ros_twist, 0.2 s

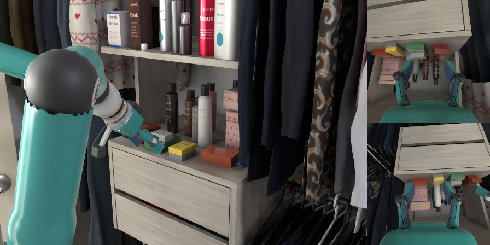R 430 -95 108, 67 0 -74, 1 100 1, 66. L 519 117 103, 71 -13 -69, 18 98 0, 72. Camera -201 -736 453, 73 61 -31, 64 -77 -1

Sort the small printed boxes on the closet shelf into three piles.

right_twist: {linear: {x: -0.002, y: 0.000, z: 0.001}, angular: {x: 0.00, y: 0.00, z: 0.00}}
right_gripper: {position: 0.066}
left_twist: {linear: {x: -0.007, y: -0.001, z: 0.001}, angular: {x: 0.00, y: 0.00, z: 0.00}}
left_gripper: {position: 0.072}
